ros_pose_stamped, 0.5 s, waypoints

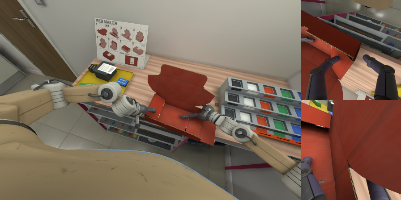R 498 -104 928, 56 76 -33, 81 -43 40, 67, tips 0 -98 130, 0 -15 121. L 353 124 939, 40 -26 -88, -26 89 -38, 60, tips 0 40 146, 0 -37 146. Base. Head 17 57. Camera 79 20 1529, 52 16 -84, 29 -96 0
right_pose: {position: {x: 0.4978, y: -0.1037, z: 0.9276}, orientation: {x: -0.633, y: -0.515, z: -0.560, w: 0.143}}
right_gripper: {position: 0.0666}
right_thumb: {thumb_x: 0.0000, thumb_y: -0.0983, thumb_z: 0.1298}
right_index: {index_x: 0.0000, index_y: -0.0151, index_z: 0.1208}
left_pose: {position: {x: 0.3527, y: 0.1241, z: 0.9388}, orientation: {x: -0.167, y: 0.954, z: -0.168, w: 0.182}}
left_gripper: {position: 0.0601}
left_thumb: {thumb_x: 0.0000, thumb_y: 0.0396, thumb_z: 0.1462}
left_index: {index_x: 0.0000, index_y: -0.0372, index_z: 0.1460}
base: {forward: 0.0000, left: 0.0000, turn_left: 0.000}
head: {pan: 0.299, tilt: 0.999}

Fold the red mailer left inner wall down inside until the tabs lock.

right_pose: {position: {x: 0.4914, y: -0.1056, z: 0.9126}, orientation: {x: -0.616, y: -0.538, z: -0.566, w: 0.105}}
right_gripper: {position: 0.0695}
right_thumb: {thumb_x: 0.0000, thumb_y: -0.1044, thumb_z: 0.1250}
right_index: {index_x: 0.0000, index_y: -0.0181, index_z: 0.1170}
left_pose: {position: {x: 0.3741, y: 0.1276, z: 0.9368}, orientation: {x: 0.010, y: 0.979, z: -0.095, w: 0.181}}
left_gripper: {position: 0.0457}
left_thumb: {thumb_x: 0.0000, thumb_y: 0.0393, thumb_z: 0.1463}
left_index: {index_x: 0.0000, index_y: -0.0336, index_z: 0.1470}
base: {forward: -0.0001, left: 0.0001, turn_left: -0.001}
